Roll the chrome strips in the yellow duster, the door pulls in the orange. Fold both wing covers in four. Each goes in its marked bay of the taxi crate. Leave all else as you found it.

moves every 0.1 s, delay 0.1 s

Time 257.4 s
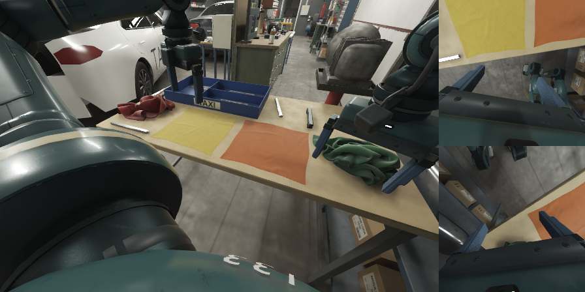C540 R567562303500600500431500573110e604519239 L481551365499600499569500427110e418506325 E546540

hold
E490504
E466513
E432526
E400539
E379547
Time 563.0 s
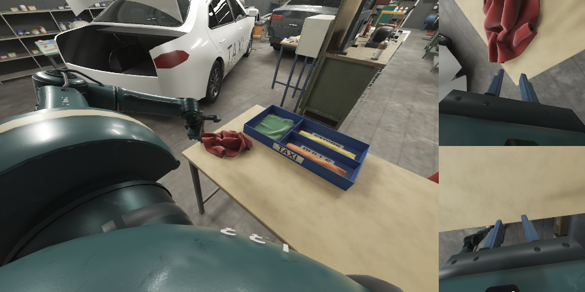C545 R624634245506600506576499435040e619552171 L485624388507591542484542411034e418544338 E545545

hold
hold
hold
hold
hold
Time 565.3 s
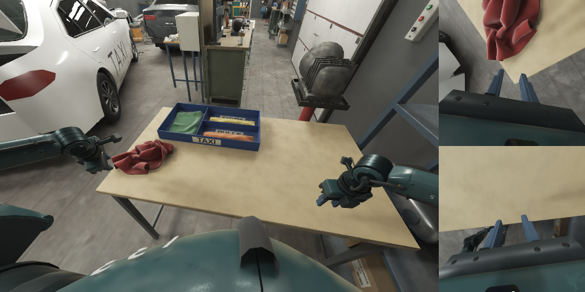C545 R595633312502600509599499490040e633552249 L399625350482591537542541419034e373545270 E510545

L505508504498490495503
L507510505497488494500
L508512506497487494500
L509512506497486494500
L508512506497485493500
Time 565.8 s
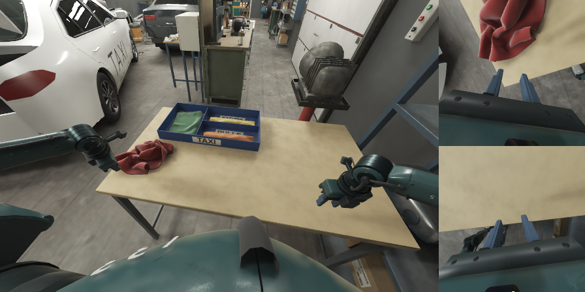C545 R595633312502600509599499490040e633552249 L402629352484594529561533428037e375548275 E510545

L508512506497485493500
L509512506497485493503
L509512506497486493500
L509512506497486493505
L509512506496485493500
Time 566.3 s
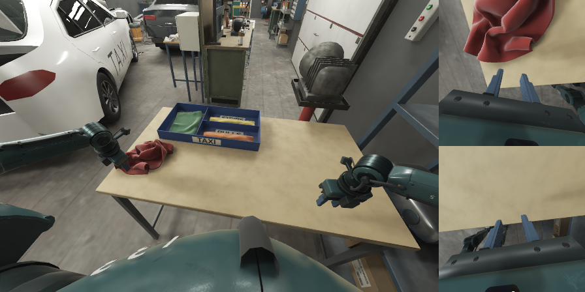C545 R595633312502600509599499490040e633552249 L407636355490598520582520446037e379554282 E510545

L509512506496485493504
L509511507497486493500
L508511506497486494500
L508510506497487494500
L507509505498489495500
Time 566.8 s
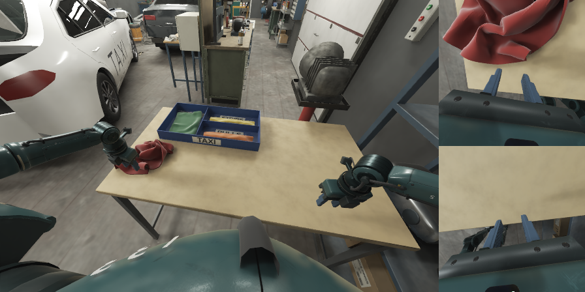C545 R595633312502600509599499490040e633552249 L411642358497599511595506469043e384559288 E510545

L505507504499492496500
L504505503499494497500
hold
hold
hold
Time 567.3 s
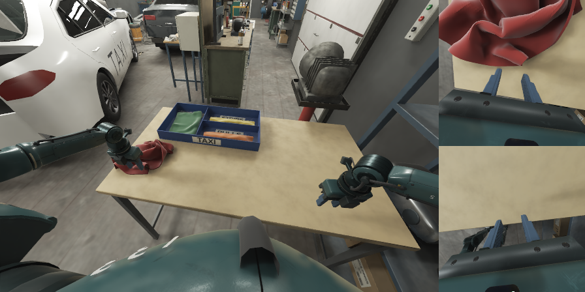C545 R595633312502600509599499490040e633552249 L414645360502600509598500481043e387562291 E510545

L500504500500496500500
L499508501501492500500
L499513502501488500500
L499516502501486500497
L500518502501488500500e506505506
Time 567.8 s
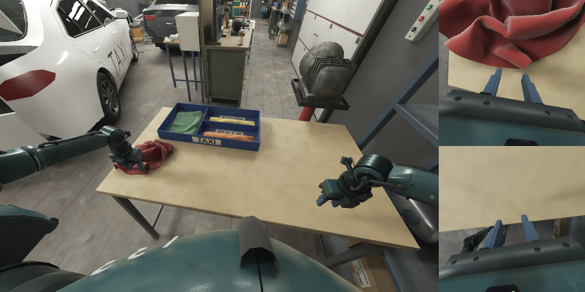C545 R595633312502600509599499490040e633552249 L413650361500600510600500497043e388564292 E510545

L500518503501491500500
L500513503501495500500
L500510502
L500505501
hold
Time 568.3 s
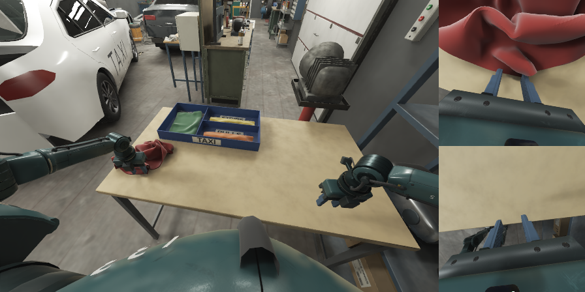C545 R595633312502600509599499490040e633552249 L413656362499599511600500505040e390566294 E510545

hold
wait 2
L500502500
L500503500
L500504500
L500503500
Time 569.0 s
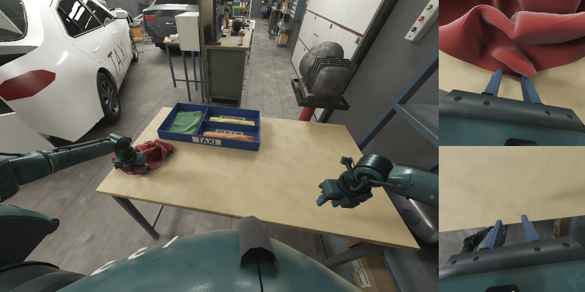C545 R595633312502600509599499490040e633552249 L413657362499599511600500505040e391567294 E510545

L500503500
L500503500
L500504500
L500504500
L500504500
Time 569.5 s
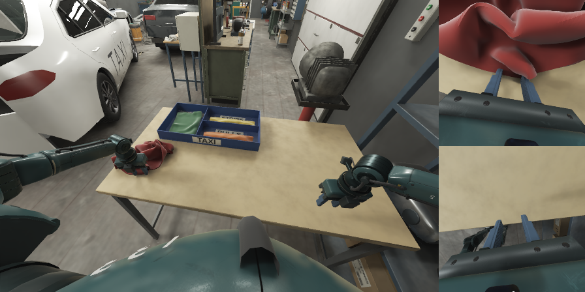C545 R595633312502600509599499490040e633552249 L413659362499599511600500505040e391568294 E510545

L500500500
hold
hold
hold
hold
hold
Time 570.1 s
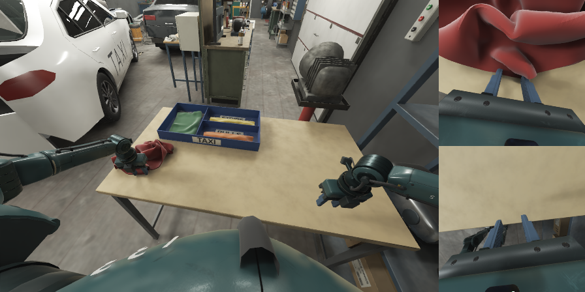C545 R595633312502600509599499490040e633552249 L413659362499599511600500505040e391568294 E510545

hold
L500500500
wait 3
L500502500
L500503500
hold
L500503500
hold
L500503500
L500504500
hold
hold
L499504500500500500497
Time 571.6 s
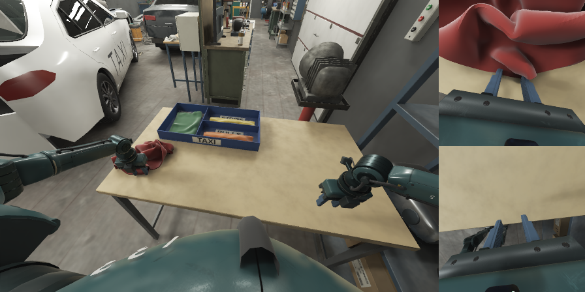C545 R595634312501600509599499490040e633552249 L413659362499599511600500505040e391568295 E510545

hold
L498504500499500500495
L497504500
L497504499500500500495
L496504499
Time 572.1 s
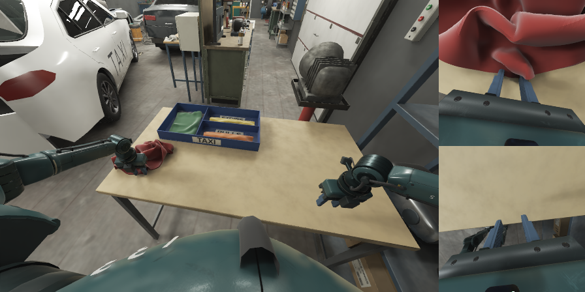C545 R595634312501600509599499490040e633552249 L413659362500599511600500505028e391568294 E510545

L497504499499500501495
L496504499499500501500
L497504499500500500495
hold
L497504499499500500495
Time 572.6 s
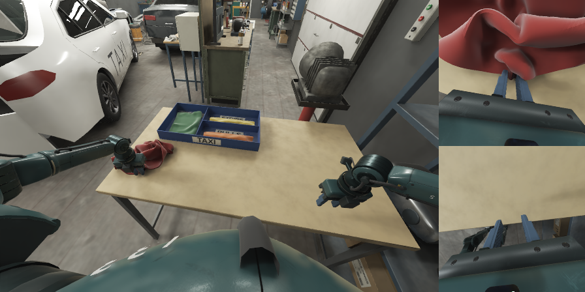C545 R595634312501600509599499490040e633552249 L412659362500599511600500505018e391568294 E510545

hold
L497504499499500500496
hold
L497504499500500500497
L496504499
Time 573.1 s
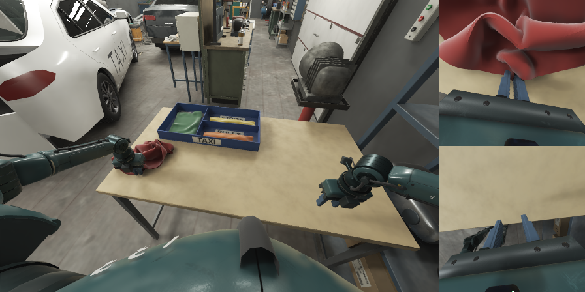C545 R595633312501600509599499490040e633552249 L410659362500599511600500505005e391568294 E510545

L497504499499500500497
hold
L497504499
L497504499500500501500
hold
